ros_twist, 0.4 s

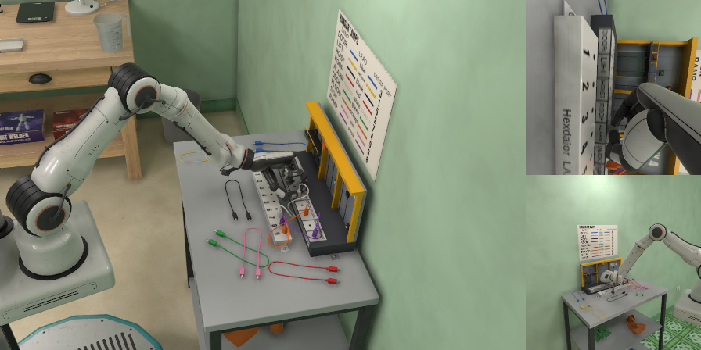R 798 -4 848, 32 -77 -56, 95 27 16, 0, tips 22 53 153, 26 80 157, 9 64 89, -15 61 79, -32 60 72. Base. Camera 66 -1074 2033, 37 66 -65, 89 -45 4

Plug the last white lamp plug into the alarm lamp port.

twist: {linear: {x: 0.006, y: 0.004, z: 0.020}, angular: {x: -0.04, y: 0.18, z: 0.00}}
gripper: {position: 0.000}
thumb: {thumb_x: 0.000, thumb_y: 0.000, thumb_z: 0.000}
index: {index_x: 0.000, index_y: 0.000, index_z: 0.000}
middle: {middle_x: 0.000, middle_y: 0.000, middle_z: 0.000}
ring: {ring_x: 0.000, ring_y: 0.000, ring_z: 0.000}
little: {little_x: 0.000, little_y: 0.000, little_z: 0.000}
cmd_vel: {linear: {x: 0.000, y: 0.000}, angular: {z: 0.000}}
